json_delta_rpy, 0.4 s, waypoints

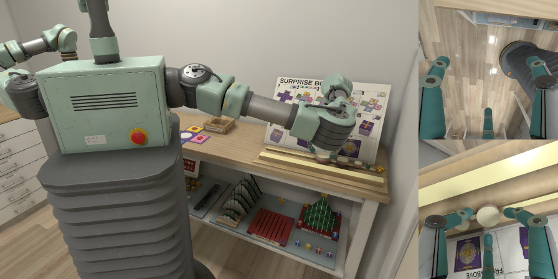R 124 -685 875, 0 0 -100, 99 14 0, 63, tips 0 -40 146, 34 20 146, -34 20 147. L 439 265 1056, 0 0 -100, 0 -100 0, 142, tips 0 82 147, 71 -41 147, -71 -41 147. Base. Camera -653 -199 1342, 89 -6 -44, -9 -99 -4

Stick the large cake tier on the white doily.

{"right": {"position": {"x": 0.3, "y": 0.8, "z": -23.6}, "thumb": {"thumb_x": 0.0, "thumb_y": -0.2, "thumb_z": 0.1}, "index": {"index_x": 0.3, "index_y": 0.0, "index_z": -0.2}, "middle": {"middle_x": -0.6, "middle_y": -0.3, "middle_z": -0.4}}, "left": {"position": {"x": -0.1, "y": 0.1, "z": 0.0}}, "base": {"forward": -0.1, "left": 0.0, "turn_left": 0.0}}
